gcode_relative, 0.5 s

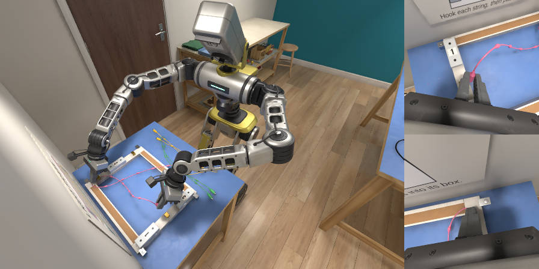R 697 -245 37, 50 -3 -87, -5 -100 1, 0. L 602 96 95, 48 -22 -85, -55 -83 -10, 10. Base. Camera 736 403 741, -55 -44 -71, -62 79 -1

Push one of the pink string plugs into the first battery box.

T1 G91 G1 X0.0 Y0.0 Z0.0 A0.0 B0.0 C0.0 S0.1
T2 G91 G1 X99.3 Y25.9 Z-11.5 A-17.5 B-17.6 C10.9 S0.0
